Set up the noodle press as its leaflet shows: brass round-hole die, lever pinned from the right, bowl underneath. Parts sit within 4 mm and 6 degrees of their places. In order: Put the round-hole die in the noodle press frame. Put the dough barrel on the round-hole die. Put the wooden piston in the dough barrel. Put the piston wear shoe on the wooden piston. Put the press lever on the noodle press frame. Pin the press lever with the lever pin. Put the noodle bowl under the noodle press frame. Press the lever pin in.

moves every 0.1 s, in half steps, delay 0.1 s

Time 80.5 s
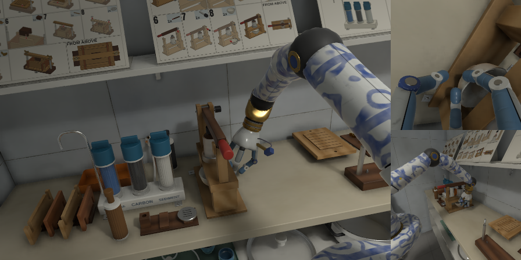C525 R518633448462592491409461486026t500479646i518510647m482510647e554531386

R557484506
R563480500498498501500t500497500i503502500m498501500
R567480486497496503500t500492500i508504500m493504500
R566482471498494505500t500487500i512507500m488507500
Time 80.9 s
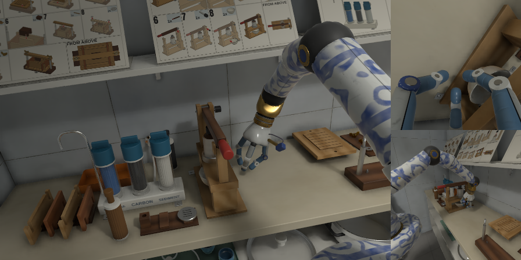C525 R529630449462592491409461485027t500478646i518511647m482511647e559528386

R568480464496494508500t500484500i515509500m485509500
R569478466496494508500t500483500i516509500m484509500
R559482474
R542488481
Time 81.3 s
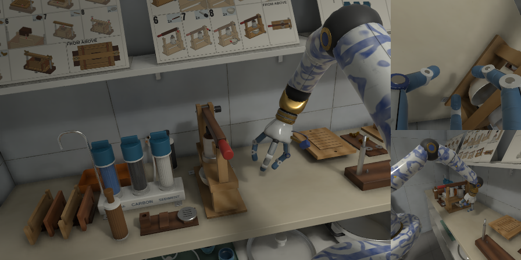C525 R541626443458590488412456483057t500463647i531518647m469518647e569522383

R522492490
Ri501501500
R500500500500500500500
hold
